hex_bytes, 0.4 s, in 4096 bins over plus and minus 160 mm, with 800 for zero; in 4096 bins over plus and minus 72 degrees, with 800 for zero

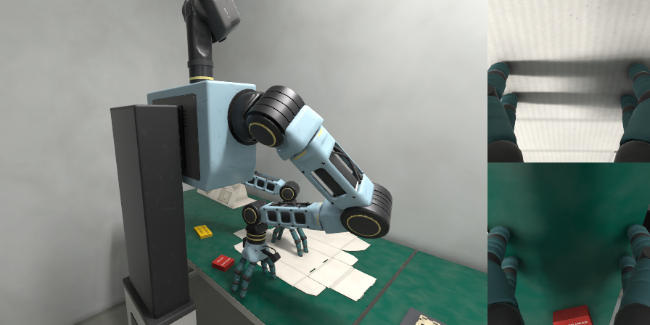R 27 501 680, -3 100 -3, -75 -5 -66, 112, tips 19 -66 131, 19 66 131, -19 66 131, -19 -66 131. L 171 504 897, 1 100 0, -66 0 75, 112, tips 19 67 130, 19 -66 131, -19 -66 131, -19 67 130. Base. Camera 1337, 0 19 98, 100 2 0

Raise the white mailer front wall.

8017CE80A8008008000008008008008008008008008008008008008008008008008008008001588008008008008008008008008008007EE80C800800800
